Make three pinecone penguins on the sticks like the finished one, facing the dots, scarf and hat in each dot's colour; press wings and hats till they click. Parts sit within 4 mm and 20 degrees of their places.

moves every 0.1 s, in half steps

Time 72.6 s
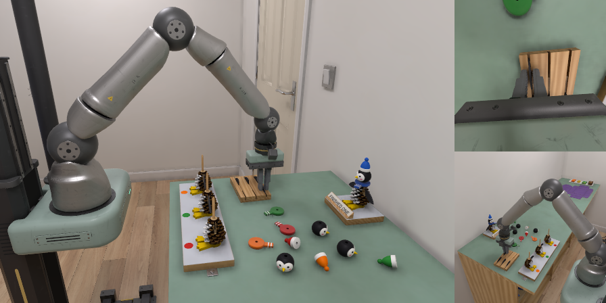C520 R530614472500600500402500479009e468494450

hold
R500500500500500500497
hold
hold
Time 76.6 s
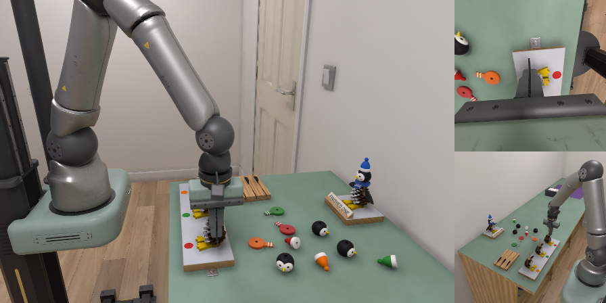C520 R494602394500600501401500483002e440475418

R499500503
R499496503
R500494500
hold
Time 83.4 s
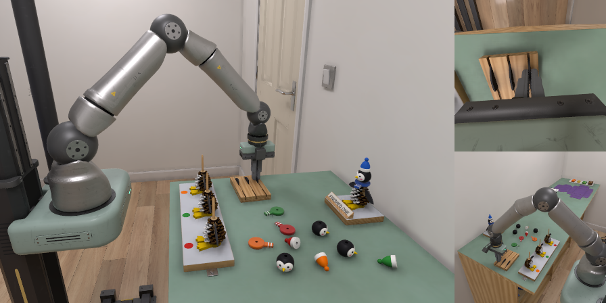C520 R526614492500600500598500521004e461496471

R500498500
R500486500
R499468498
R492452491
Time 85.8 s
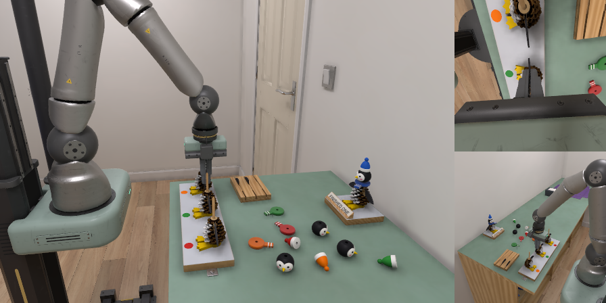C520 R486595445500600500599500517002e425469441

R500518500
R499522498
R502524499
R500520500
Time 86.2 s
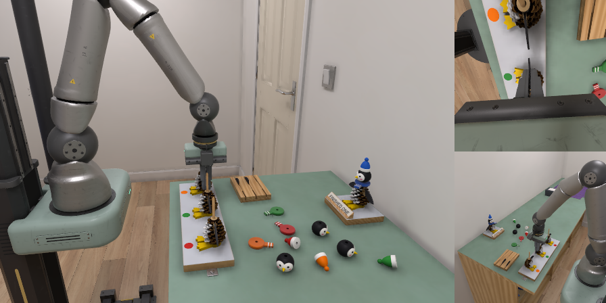C520 R486600445500600500599500517002e429470443

R500518500
R500516500
R500514500
R500516500
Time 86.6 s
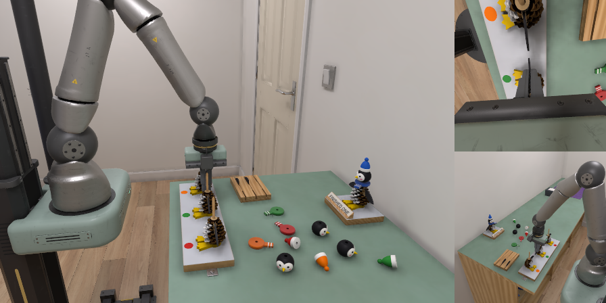C520 R486602445500600500599500517002e431471444

hold
hold
R500508500
R501500497
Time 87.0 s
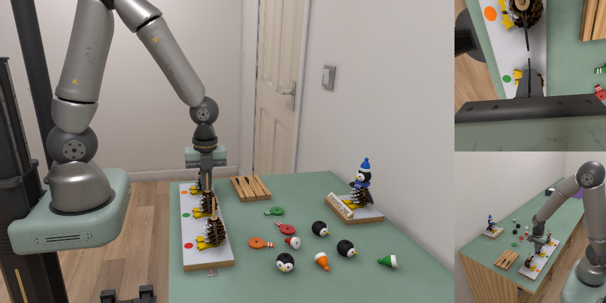C520 R486602445500600500599500517002e431471444

R501496497
R500494500
hold
hold
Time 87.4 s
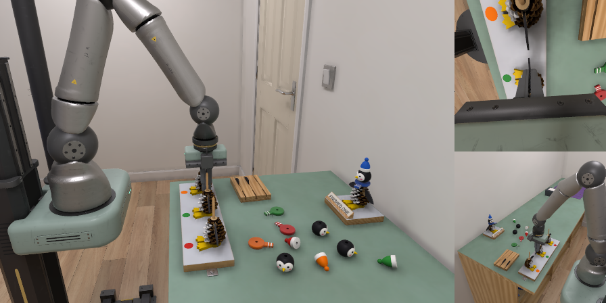C520 R486601445500600500599500517002e430471444

hold
R500504500
R500506500
R500504500
hold
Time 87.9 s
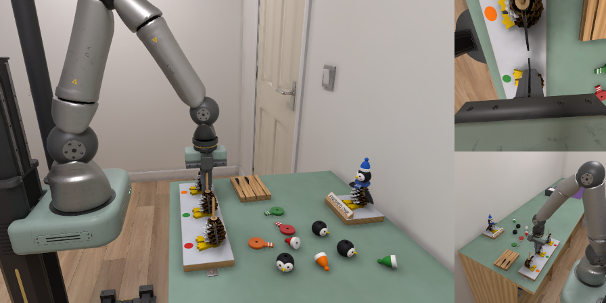C520 R486602445500600500599500517002e431471444

hold
R500502500500500500516
hold
hold
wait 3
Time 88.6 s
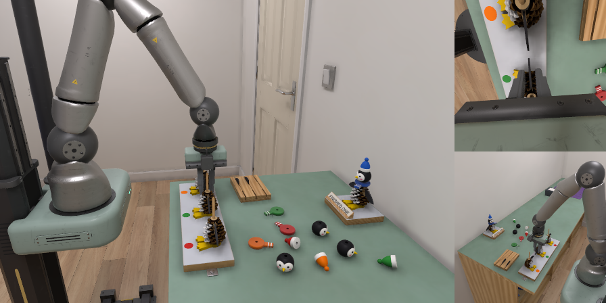C520 R486602445500600500599500517018e431471444

R502476506
R509456516
R527464547
R544484579500498500500
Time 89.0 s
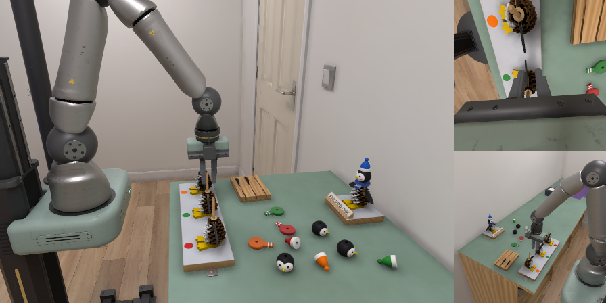C520 R489595450500600500599499517018e428470444

R551496596
R551502596500496500500
R554510597
R552516593500496500500
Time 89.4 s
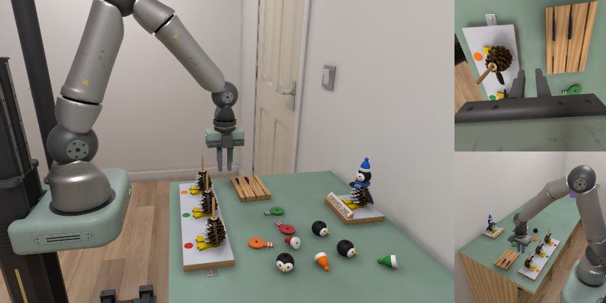C520 R500596471500600500598500519018e437475455

R546524583
R538530569
R524526546502498499500
R513520525
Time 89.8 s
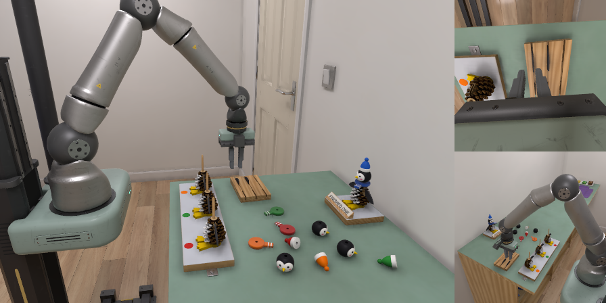C520 R508602487500600500598500521018e445482464

R506510508
hold
R500500500
hold
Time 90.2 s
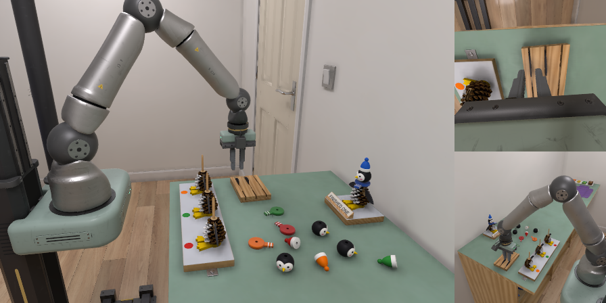C520 R509603488500600500598500522018e446483465

R500504500500500500496
R500528500
R501552502
R501552502
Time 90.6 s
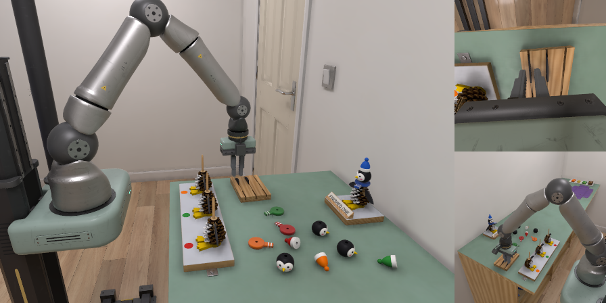C520 R509610488500600500598500521014e449486467

R500538500
R499520498
hold
R500498500500502500500
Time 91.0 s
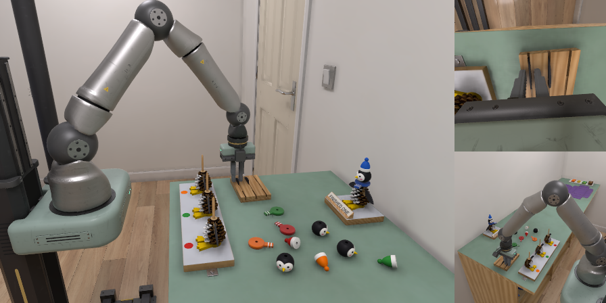C520 R509614488500600500598500522014e452488469

hold
hold
R500500500500500500497
R500500500500500500496
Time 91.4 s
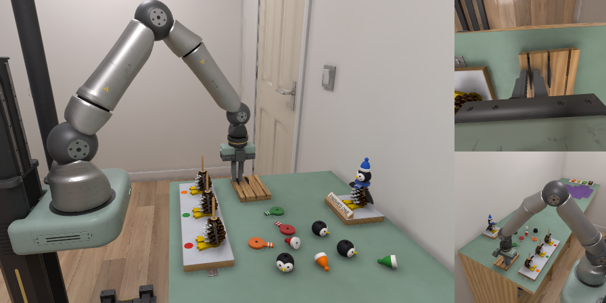C520 R509614488500600500598500521009e452488469

hold
R500500500500500500497
hold
R500500500500500500497
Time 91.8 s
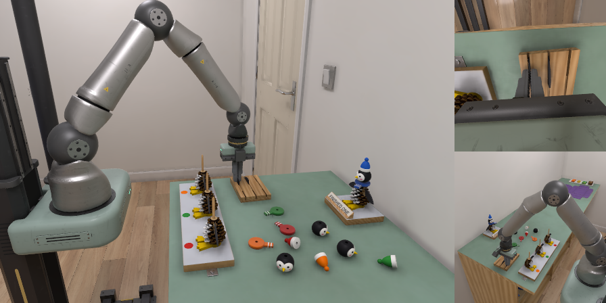C520 R509614488500600500598500521002e452488469

hold
hold
R500498500
R500486500
R497470499500500500509
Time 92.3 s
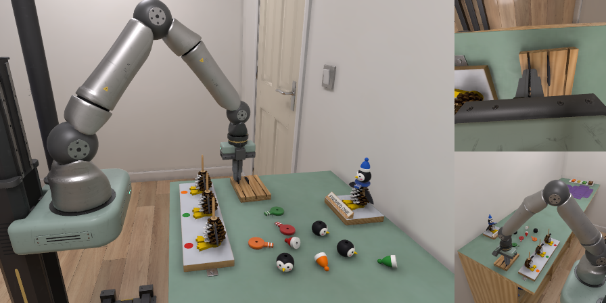C520 R509612488500600500598500521002e451487468

R490452498
R475440493
R439440480500502500500
R408448467500506500500
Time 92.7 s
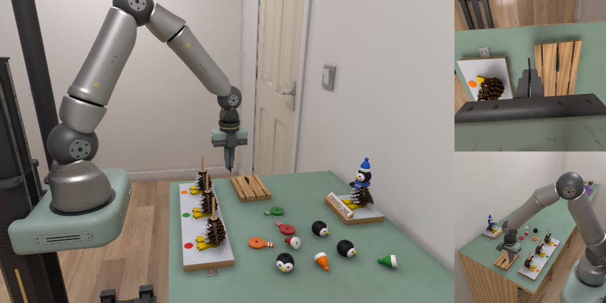C520 R500599485500600501598499519002e441479463

R396458464500506500500
R404468467499504503500
R429480476
R457490486498502501500
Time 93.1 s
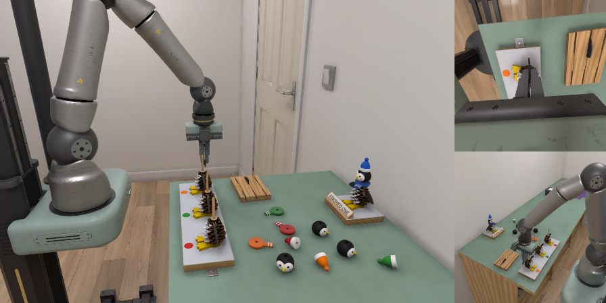C520 R481593478500600500599500517002e425471452

R482500494
R495506498
R500506500
hold
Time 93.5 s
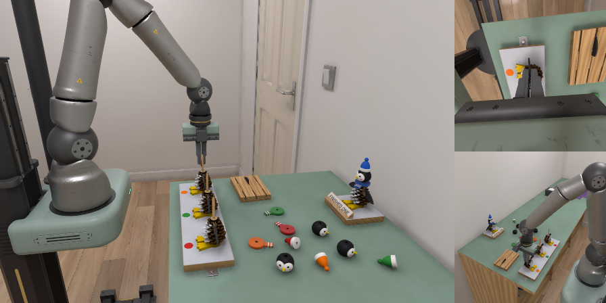C520 R480594478500600500599500516002e423470451

hold
R501502502500500500492
R500504504
R500510504
R500514500
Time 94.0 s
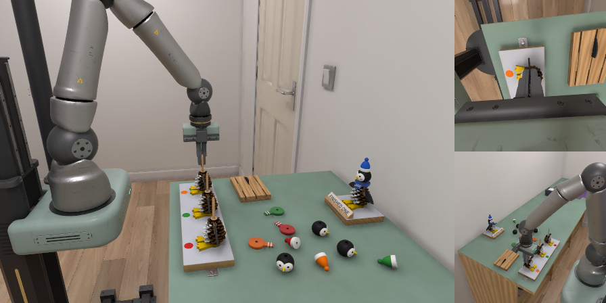C520 R480594479500600500599500516002e424470452

R499520498
R500524500
R500522500
R500520500
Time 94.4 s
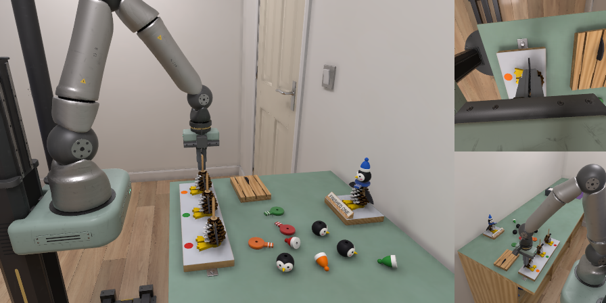C520 R480600479500600500599500516002e427472454

R502518499
R502516499
R499512498
R500514500
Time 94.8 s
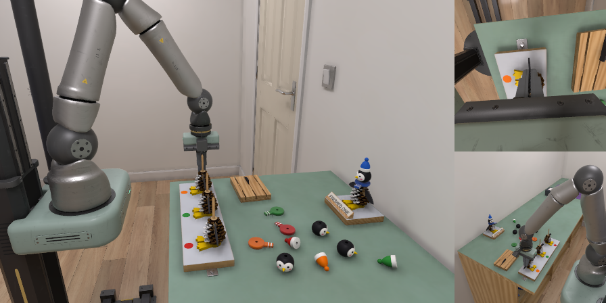C520 R480602478500600499599500516002e428472456

R500516500
hold
hold
R502508499
R501500497
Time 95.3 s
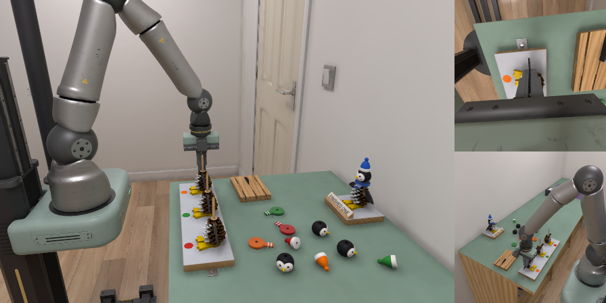C520 R480602478500600499599500516002e428473456

R499496498
R500494500
hold
hold
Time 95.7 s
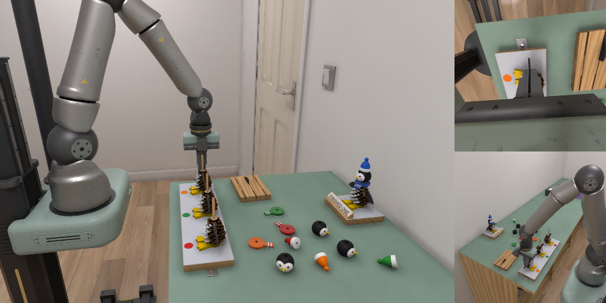C520 R480601478500600500599500516002e428472455

R500498500
hold
hold
R500504500
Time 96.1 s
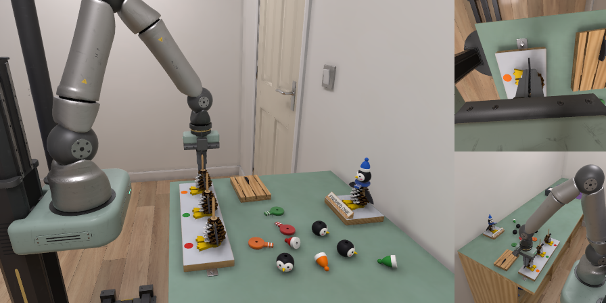C520 R480601478500600500599500516002e428472455

R500506500
R500506500
hold
hold
R500500500500500500516
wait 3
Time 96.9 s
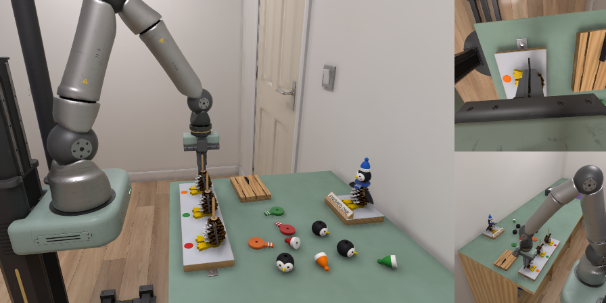C520 R480602478500600500599500516002e428472455

hold
hold
hold
hold
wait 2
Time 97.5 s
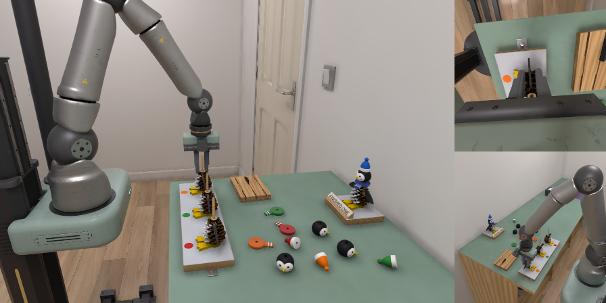C520 R480602478500600500599500516018e428472455

R503470501
R512446503
R549458514500498500500
R590486527500496500500
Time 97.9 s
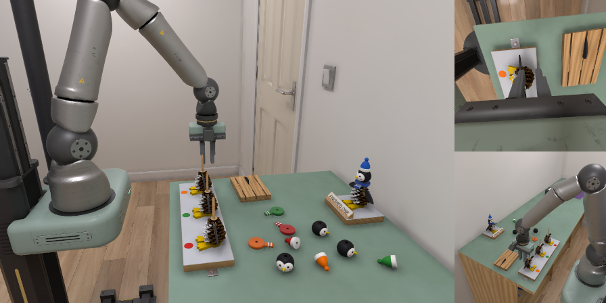C520 R488594480500600500599500517018e427471453

R608514535500496500500
R605530534500496500500
R600538531500496500500
R587536526502496499500
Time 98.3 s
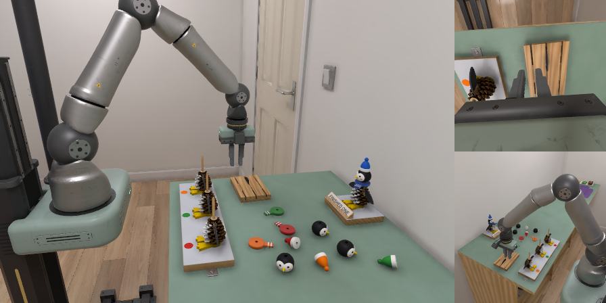C520 R511600488500600500598501520018e444481464

R560524518
R536514513
R516506506
hold
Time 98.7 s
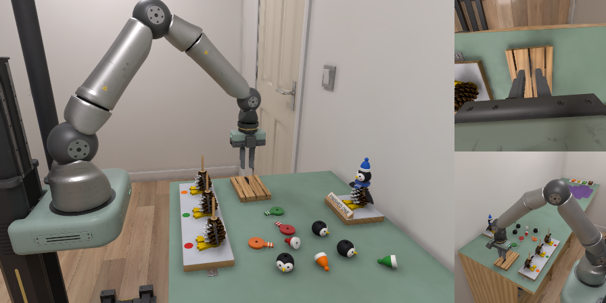C520 R518603490500600500598500521018e451487468

hold
R500500500
R500506500500500500496
R500530500
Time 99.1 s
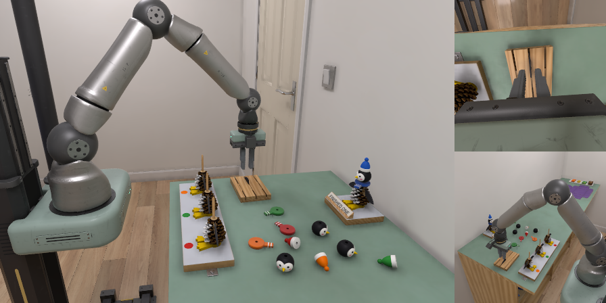C520 R518604490500600500598500521014e451487468

R500554500
R502552499
R499536498
R499518498
